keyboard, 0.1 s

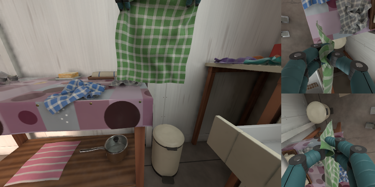R 151 -161 344, 3 99 17, -14 17 -97, 0, tips 0 -3 145, 12 2 146, -12 1 147. L -51 -163 373, 2 99 17, 16 -17 97, 0, tips 0 2 145, 12 -3 146, -12 -2 146. Base. Head 9 20. Camera 938, 0 34 94, 100 0 0

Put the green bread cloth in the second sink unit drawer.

B 6 7 -2.9
